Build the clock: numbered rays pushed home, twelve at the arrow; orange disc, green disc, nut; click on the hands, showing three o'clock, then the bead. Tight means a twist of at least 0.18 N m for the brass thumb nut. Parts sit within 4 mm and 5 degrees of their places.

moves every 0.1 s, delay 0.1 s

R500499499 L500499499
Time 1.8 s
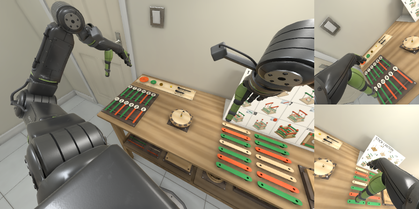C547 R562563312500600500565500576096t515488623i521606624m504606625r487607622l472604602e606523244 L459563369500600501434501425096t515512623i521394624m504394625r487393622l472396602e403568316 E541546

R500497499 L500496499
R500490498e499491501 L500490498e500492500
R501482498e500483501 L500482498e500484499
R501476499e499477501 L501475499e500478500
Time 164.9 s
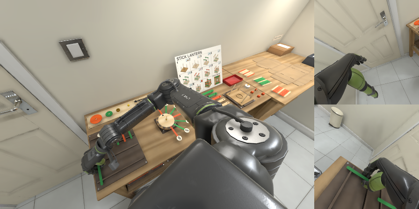C548 R435645285495600498413494451010t515532625i524558626m506557626r490540567l479539560e518578342 L360563206499600500566501425096t515512623i521394624m504394625r487393622l472396602e405568143 E459548

Rt502516495i499492497m500493497r500500497l500500498
Rt503524491i498489496m499490495
Rt503524491m499490495r500500497l501500497
Rt502521492m499491495r500500497
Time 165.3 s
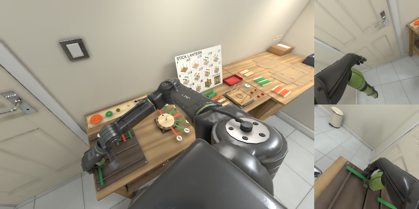C548 R435645285495600498413495451005t515535624i524555625m506555625r490540564l479539558e518578342 L360563206499600500566501425096t515512623i521394624m504394625r487393622l472396602e405568143 E459548

Rt502519493r500500497l501501497
Rt501518494i498491497m499492496r500500497
Rt501517495i498492497r500500497l500500498
Rt501516495m500493497r500500497l500500498
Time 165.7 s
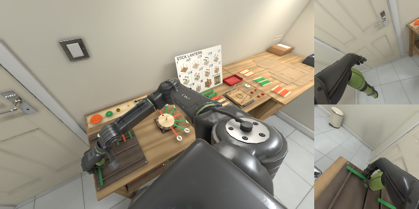C548 R435645285495600498413494451005t515535624i524555626m506555625r490540561l479540555e518578342 L360563206499600500566501425096t515512623i521394624m504394625r487393622l472396602e405568143 E459548

Rt501514495i498493497l500500498
Rt501511497i499495498m500495498r500501498l500501498
R502501501t501510497m499496498l500501498
R502497501
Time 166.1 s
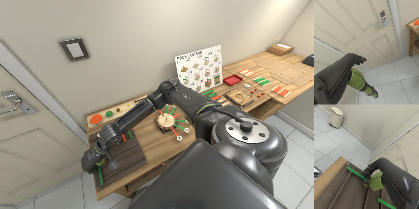C548 R435645285495600498413494451006t515535624i523556625m506555625r491540558l479541552e518578342 L360563206499600500566501425096t515512623i521394624m504394625r487393622l472396602e405568143 E459548

R502487501t501509497m500495497r499501499l500501499
R502478501t501510497m500494497
R505476505500499500500t501511497r499501499
R510480512500497500500t501514495i499493497m499493497r500502499
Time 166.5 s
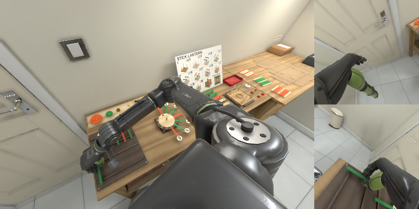C548 R435639286495600498413494451006t515535624i524556625m506555625r490541557l478542551e519574344 L361563206500600500566500425096t515512623i521394624m504394625r487393622l472396602e406568143 E459548

R517488523500494501500t501515495
R524495534500491501500
R530498544501488501500t502516495i498493498
R534499550501486501500t502517494i498492497m500491496
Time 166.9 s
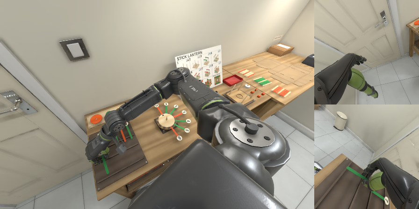C548 R443635298494600498419494442006t514535624i524555625m506555625r490543556l478542551e532566349 L361563206500600500566501425096t515512623i521394624m504394625r487393622l472396602e406568143 E459548

R536500553501485501500
R538500554501485502500t502516495m500492496
R538499554501484502500t502515495i498493497e534503497
R538499555501484501500t502514496i498494498e524500497
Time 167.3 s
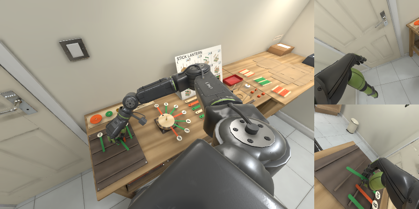C548 R459635321492600498434493426005t514535624i524555625m507555625r490543556l478542551e549566349 L360563206499600500566501425096t515512623i521394624m504394625r487393622l472396602e405568143 E459548

R538500556501484501500t502513496m499493497e516499498
R538500555501484501500m499494497e509499499
R536500553502485501500t501512496i499494498e503499500
R535500550502486501500t501511496i499495498e499500500
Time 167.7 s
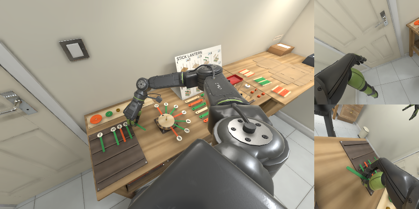C548 R474635346491599497453493412006t515535625i523555625m507555625r490543556l478542551e555566348 L360563206500600500566500425096t515512623i521394624m504394625r487393622l472396602e405568143 E459548

R528501540502488501500t501511497m499495498e494501501
R521503529501491500500e492500501
R512504518501494499500t502515496i499493498m499493497e491502501
R506504509501497499500t502515495
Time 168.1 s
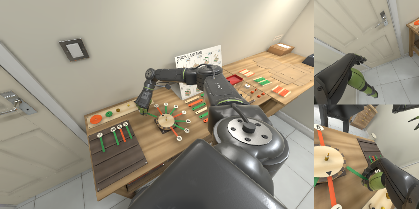C548 R485636362489599496467493406006t515535625i523555625m506555625r490543556l478542551e552567348 L360563206499600500566501425096t515512623i521394624m504394625r487393622l472396602e405568142 E459548

Rt501514496
R501500500t501511497i499495498m500495498
Rt501508497i499496498m500496498
Rt500506498i499497499m500497499r500500501
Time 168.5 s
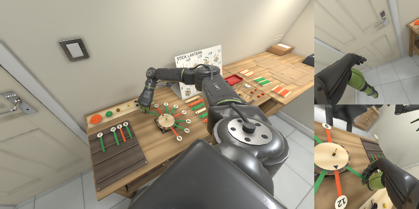C548 R486637363490599497469494405006t515535625i524555626m506555625r490543556l478542551e552567348 L360563206499600500566501425096t515512623i521394624m504394625r487393622l472396602e405568143 E459548

Rt500505498i500498499m500498499r500499502l500499501
Rt501507498i499497499m499496498l501499502
Rt501511497i499495498m499495497
Rt501514496i499494498m499493497r500500499l500501500
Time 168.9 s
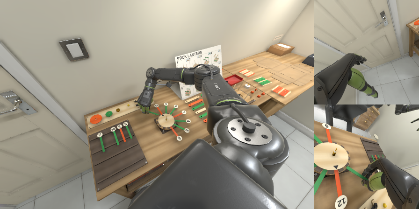C548 R486637363490599497469494405007t515534624i524556625m506555625r490542558l478541552e552567348 L360563206499600500566501425096t515512623i521394624m504394625r487393622l472396602e405568143 E459548

R501500500t502518494i498491497m500492496r500501499l500501499
R501501500r500501498
R501502499t502516494i498492497l500500499
R501505499500499500500t501515495i499493497
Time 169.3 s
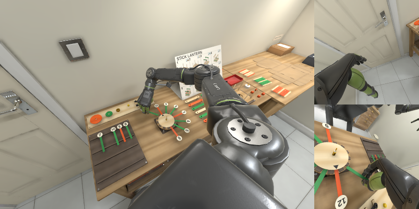C548 R486637363490599497468494405005t515535624i523555625m507555625r490543557l478542552e551567348 L360563206499600500566501425096t515512623i521394624m504394625r487393622l472396602e405568143 E459548

R501507499t501513496m499493497
R500507499500499501500i499494498m499494497
R500505499
R502502498t501513496
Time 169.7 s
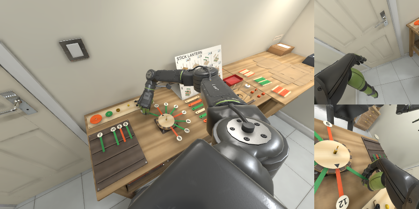C548 R485641363489599497470493405006t515535624i524555625m507555625r490543556l478542551e550569348 L360563206499600500566501425096t515512623i521394624m504394625r487393622l472396602e405568143 E459548

R504500498500500499500t501512496
R507499497i499495498
R508499496t501511497
R507500496m499495498
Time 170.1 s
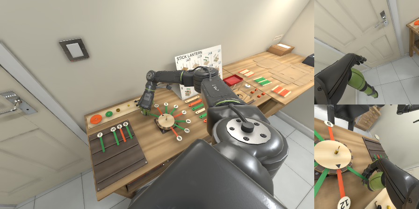C548 R487641362490599497470494405006t515535624i524555625m507555625r490543556l478542551e553569348 L360563206499600500566501425096t515512623i521394624m504394625r487393622l472396602e405568143 E459548

R505500497t501512496m499494497
hold
hold
Rt503514496i499494498
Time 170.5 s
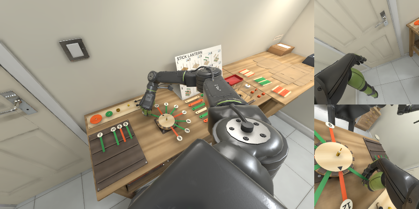C548 R488641361490599497470494405006t514535624i524555626m507555625r490543556l478542551e554568347 L360563206499600500566501425096t515512623i521394624m504394625r487393622l472396602e405568142 E459548

Rt503516495m500493497
Rt504517495i499493498
Rt504516495
Rt503512496i499495498m499494497
Rt501505499i499498499m499498499
Rt500499500i500501500m500501500
Rt500497500i500503500m500503500
Rt500495500i500505500m500505500
Rt501491500i500512500m500511500r500498504l500500502
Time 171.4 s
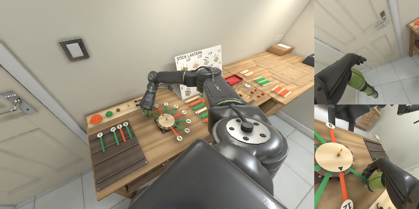C548 R489641361490599497470494405012t514531625i524558625m506558625r490543556l478542551e554569348 L360563206499600500566501425096t515512623i521394624m504394625r487393622l472396602e405568143 E459548

Rt501495500i500509500m500509500r500499504l500499503
Rr500497504l501497504
Rr500499505l501498505
Rr500499505l500500503
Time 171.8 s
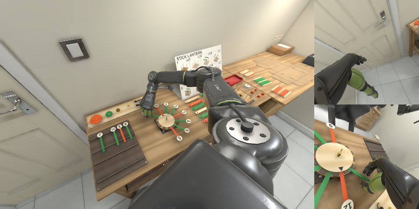C548 R489641361490599497470494405026t515526625i524567625m506567625r490540561l478539556e554569348 L360563206499600500566501425096t515512623i521394624m504394625r487393622l472396602e405568143 E459548

Rl500500503
Rr500500502
R501499501500499499500r500500502
Rl501500501
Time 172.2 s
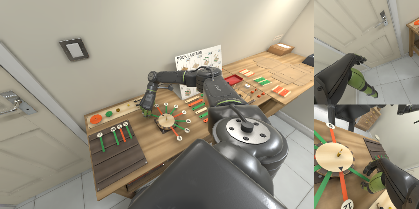C548 R489641361491600496470494405026t515526625i524567625m506567625r490540565l478539558e553569348 L360563206499600500566501425096t515512623i521394624m504394625r487393622l472396602e405568143 E459548

R500499501500499500500
R500496500
R500492500l500500501
R499490502
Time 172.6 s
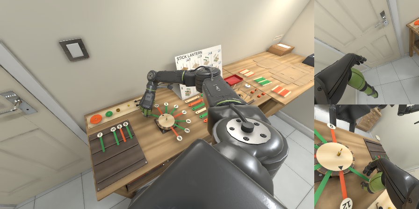C548 R488639362491600496471494404026t515526625i524567625m506567625r490540566l479539559e553568348 L360563206499600500566501425096t515512623i521394624m504394625r487393622l472396602e405568143 E459548

R495491504500501499500
R485494510499504498500
R475497516499506497500t500504500i500497500m500496500
R472499518499507497500t501511498i499495499m500496499r500500499l500500499e459502502
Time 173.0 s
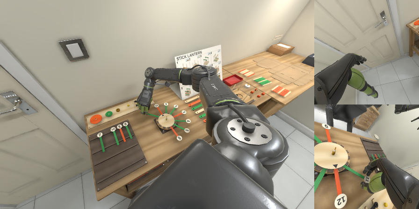C548 R482637366494600495466494406025t515527625i524566625m506566625r490540566l479539560e544568349 L360563206499600500566501425096t515512623i521394624m504394625r487393622l472396602e405568143 E459548

R474500517499507497500t500503500i500497500m500497500l501500500e459501499
R484505511t501513496i499493498m500494498r500500498l500500499
R493510505500502499500t500497501i500501501m500500501r499500500l500500501
R500510501r500500501
